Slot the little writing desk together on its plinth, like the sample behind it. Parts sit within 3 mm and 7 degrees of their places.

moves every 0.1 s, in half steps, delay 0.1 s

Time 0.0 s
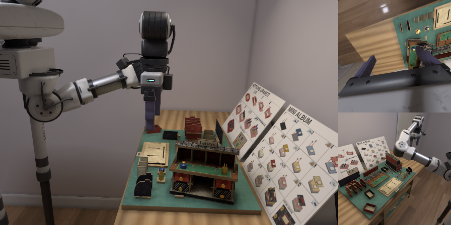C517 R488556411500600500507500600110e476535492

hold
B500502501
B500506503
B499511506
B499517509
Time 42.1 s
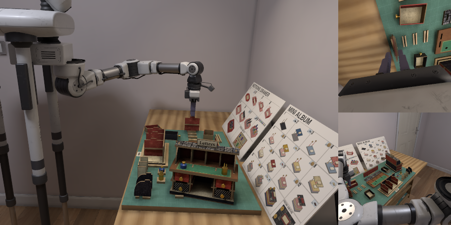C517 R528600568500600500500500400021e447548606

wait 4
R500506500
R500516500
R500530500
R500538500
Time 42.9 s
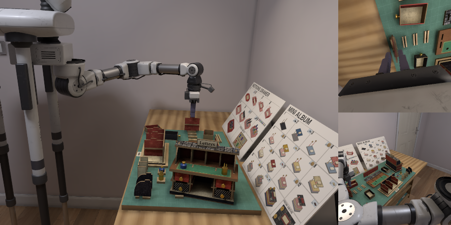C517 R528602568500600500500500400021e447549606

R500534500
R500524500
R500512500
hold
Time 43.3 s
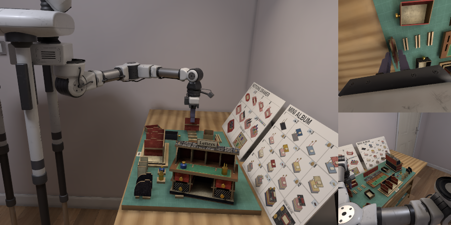C517 R528608568500600500500500400021e447552607

hold
R498500501500500500479
hold
hold
hold
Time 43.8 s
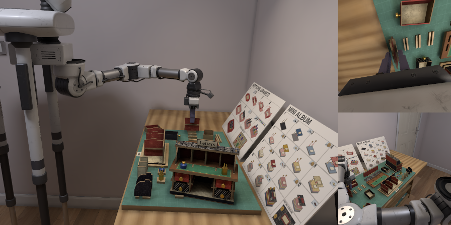C517 R528608568500600500500500400021e446553607

hold
hold
hold
hold
R502494499
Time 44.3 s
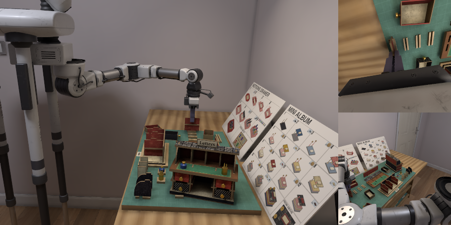C517 R528608568500600500500500400003e446553607

R501482497
R494464487
R486446471
R475440452
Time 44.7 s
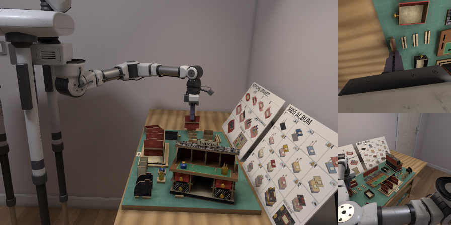C517 R527603566500600500500500400003e447551607

R465446429503500501500
R459456417
R455466410503500501500
R455472410503500501500
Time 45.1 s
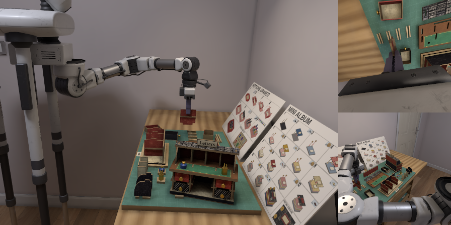C517 R520592551501600501500501400003e448544604

R457474409503500501500
R457474409503500501500
R454474408503500501500
R454474408503500501500
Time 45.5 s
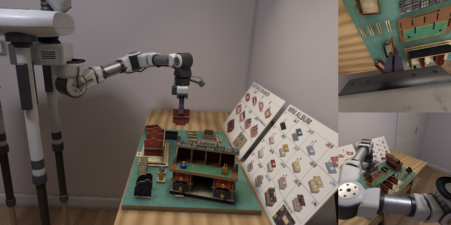C517 R511587531501600504500504400003e452538599

R457474409503500501500
R457476409503500501500
R455474410503500501500
R454474408503500501500
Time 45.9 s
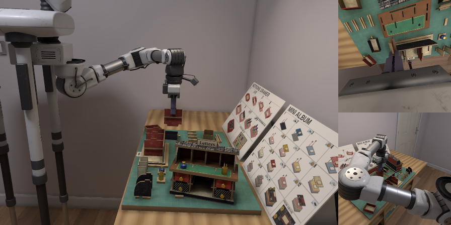C517 R501581512501600507500507400003e458532589

R456474407503500501500
R456476407e529482428
R457480409503500501500
R456498412
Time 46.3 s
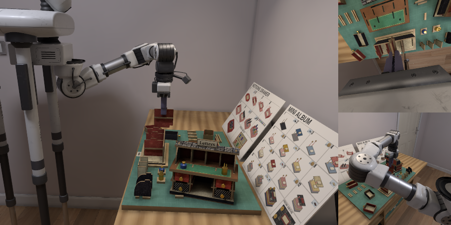C517 R492576492500600509500509400003e464527575

R459524417503500501500
R468552433
R480574458
R490578481
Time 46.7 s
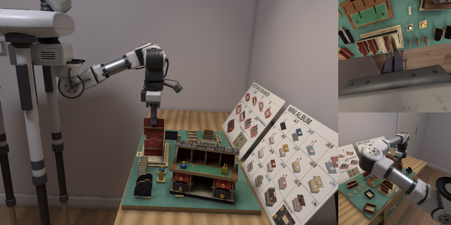C517 R484583476500599511500511401003e470526560

R496566493
R499556498
R500554500
R501548502
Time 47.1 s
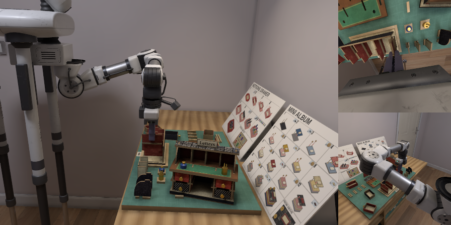C517 R483597475500599511500511401003e472532558

R503536501
R500524500
hold
hold
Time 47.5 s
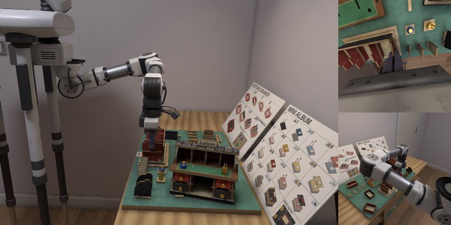C517 R483604475500599510500510401003e473536558

hold
R501504502
R503508501
R502508499
R501504497
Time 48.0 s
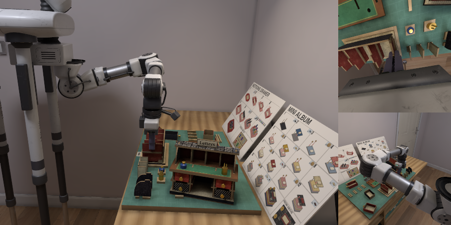C517 R484605475500599510500510401003e474536558

R499502496
R501502497499500498500
R501502502493500500500
R501504509486500500500
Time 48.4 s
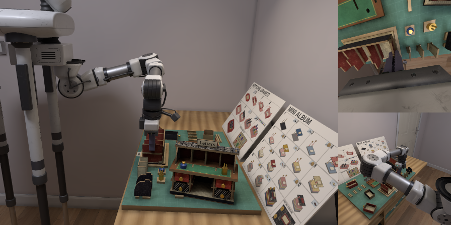C517 R484605474500599511500511401003e474537557

R501506509483500499500
R500510507487500499500
R499510503
R501510502
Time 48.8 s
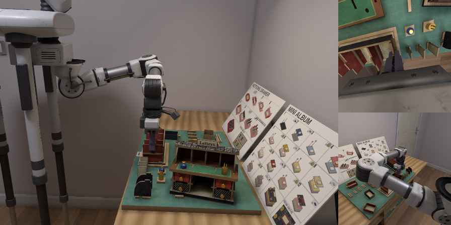C517 R484606476501600501500501400003e472539565

Re503512501
hold
hold
R500504500500500500512
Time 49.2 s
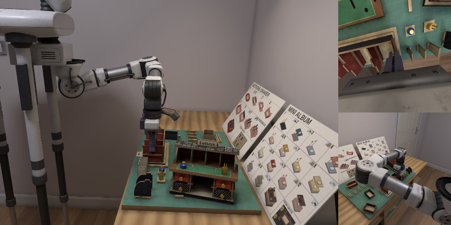C517 R484607476501600500500500400003e473541565

hold
hold
hold
R500496500
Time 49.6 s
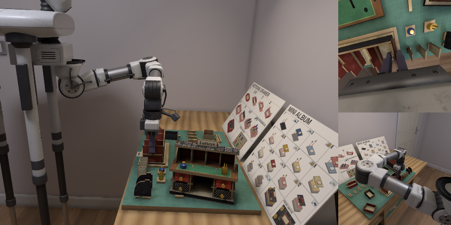C517 R484608476500600500500500400015e473541565

R498486501
R501472502
R504450507
R507432514501500502500
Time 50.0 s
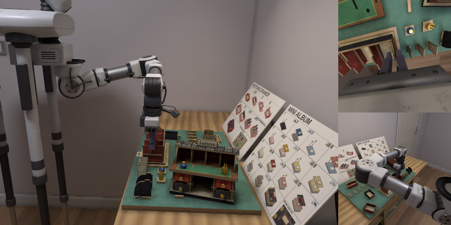C517 R484604476501600500500500400015e472540565

R516430539501502504500
R529444565499502506503
R538478583500504507500
R539508589501504509504
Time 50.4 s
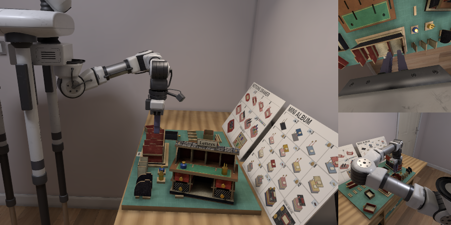C517 R488591486498600500498500400015e468534572

R541528591503504508500
R541532591502502506500
R541534591500502507500
R541534591500504507500
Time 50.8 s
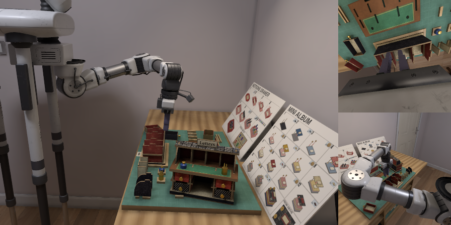C517 R497596506492600501496500400019e463539585

R541534591500504507500
R541534591502502506504
R541536591503502508500e480530532
R539536589501504509500
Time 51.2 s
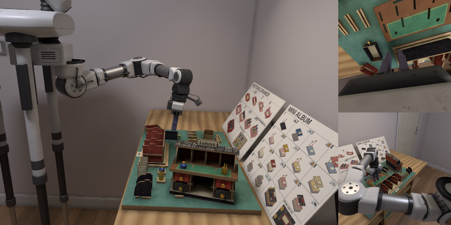C517 R505603525487599501494500400019e457544594

R535536582500504507500
R530534571501502504500
R521530546
R511522524501500502500
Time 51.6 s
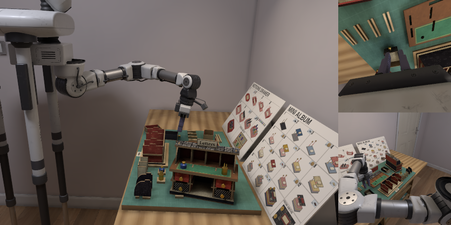C517 R512611541481598501492499400023e454550599

R506512508
hold
R500500500
hold
R500502500
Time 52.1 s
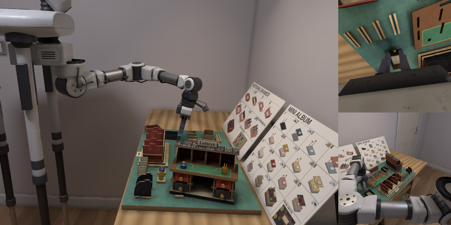C517 R513613543481598501491500400023e454551599

R500506500
R500514500
R500524500
R500532500
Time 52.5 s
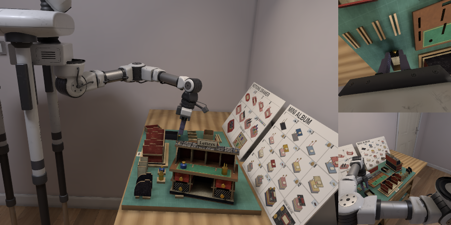C517 R513615543481598502491500400023e454552600

R500528500499502498500
R500518500
R498508501500500500500
hold
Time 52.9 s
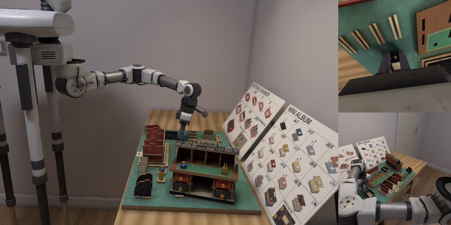C517 R513620544482598501491500400023e454555600

hold
R502500499500500500477
hold
R500500500
hold
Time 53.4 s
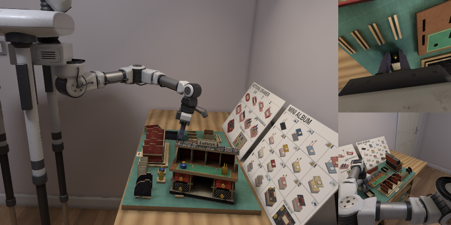C517 R513620543481598501491500400023e454555600

hold
hold
R500498500
R500488500
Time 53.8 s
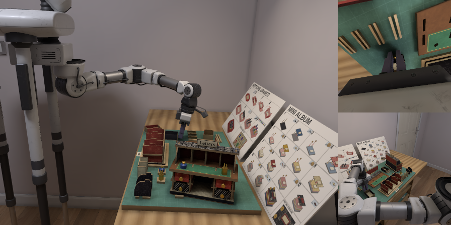C517 R513620544481598501491500400010e454555600

R500470500
R499442498500502500500
R495420496499506498500
R487412487496518498500
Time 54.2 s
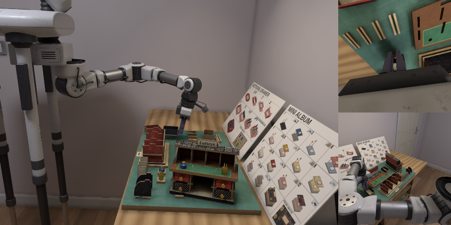C517 R513612543482598501490499401010e454552600

R481420482496528498500
R477446477496534498500
R475474476493536497500
R474490474493536497500
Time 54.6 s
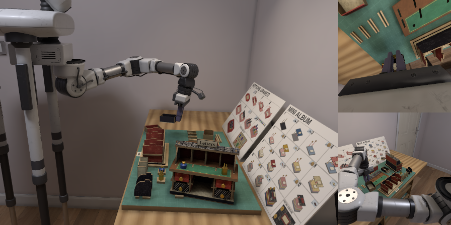C517 R509598539484599502469497405010e452544600

R474494474493536497500
R474496474495538496500
R474496474495538496500
R474496474495536496500e499512503
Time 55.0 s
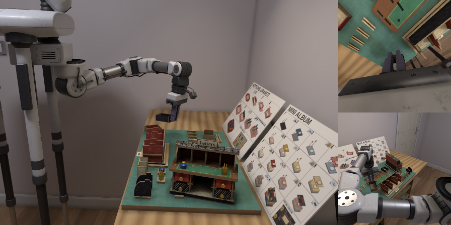C517 R503596534488599502445494417010e452544601

R474496474495536496500
R474496474495538496500
R474494474495538496500
R474496474496538498500
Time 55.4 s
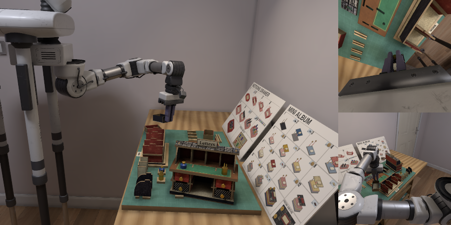C517 R497595528491600501424494435010e451546601

R476496475498536497500
R475496473498536497500
R474496474497538495500
R474496474498538497500
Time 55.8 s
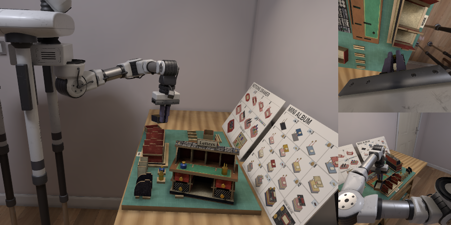C517 R492594523494600501409495458010e452547601

R474496474498538497500
R474496474498538497500
R474496474499538496500
R474494474499536496500
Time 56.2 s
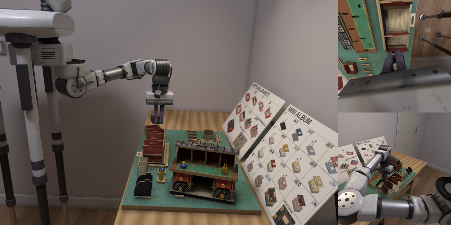C517 R486593517498600500401498486010e453547600

R474494474499536496500
R475496476499538496500
R475496476499538496500
R474496474501538497500
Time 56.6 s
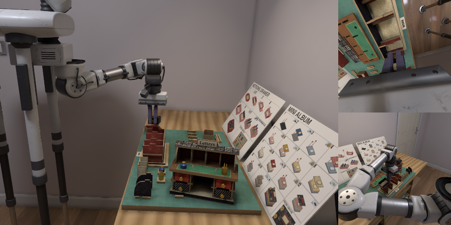C517 R481592512501600500401501513010e455547598

R474494474502536496500
R474494474501536494500
R475496473501538494500
R474496474502538496500e517506482
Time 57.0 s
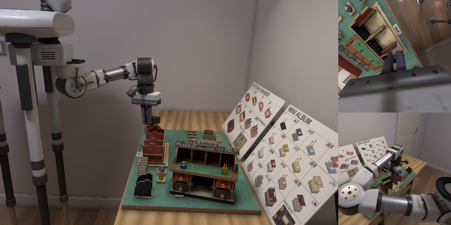C517 R475591506505600500408504540010e458547594

R474496474502538496500e516500480
R474496474502538496500e507474486
R474494474502538496500e503458483
R474494474502536496500
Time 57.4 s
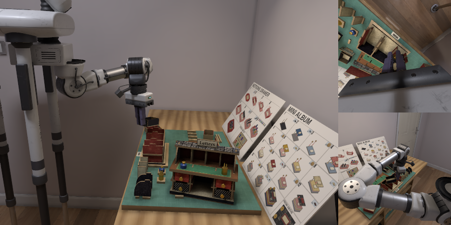C517 R470590501508600500423506564010e461545590

R475496476502536496500
R475496476504538495500
R474496474504538495500
R475496473505536497500
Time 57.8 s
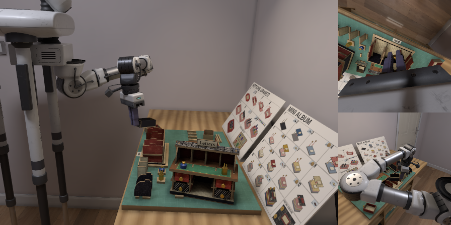C517 R464589495512599500444507582010e463541586

R475496473505536497500
R474494474504538495500
R474496474506538494500
R474500474507536496500
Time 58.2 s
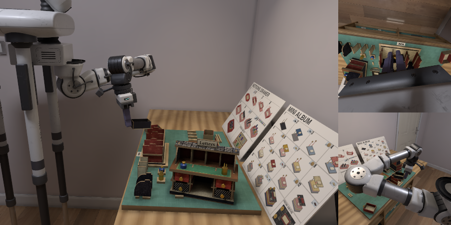C517 R459588490515599500469505595010e467540579

R475510476507536496500
R476540478505534497500
R480570480505530497500
R486584486503520498500
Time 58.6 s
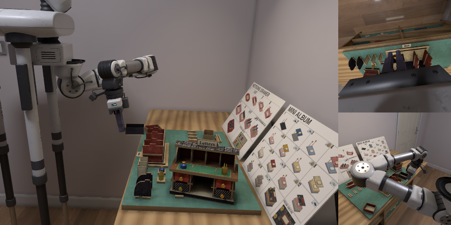C517 R454594485518598500494501600010e470540571

R493584493502510499500e514542488
R496572498e510542493
R500558500
R500544500
